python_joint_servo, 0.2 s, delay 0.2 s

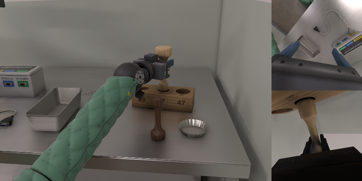R joints 45 -3 -31 72 6 -23 13, 1075 151 155, 89 46 -3, -46 89 0, 23. L joints 100 65 -86 130 -79 97 -114, 573 289 280, 0 0 -100, 0 100 0, 110. Torso joints 679. Camera 621 -559 396, 39 84 -38, 90 -44 -4
right.servo_j([0.779, -0.057, -0.533, 1.250, 0.113, -0.409, 0.221])
right.gripper.move(0.023)
left.servo_j([1.744, 1.143, -1.501, 2.273, -1.376, 1.697, -1.998])
left.gripper.move(0.110)
torso.move(0.679)

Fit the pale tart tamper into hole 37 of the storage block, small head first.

right.servo_j([0.772, -0.058, -0.533, 1.239, 0.110, -0.393, 0.220])
right.gripper.move(0.000)
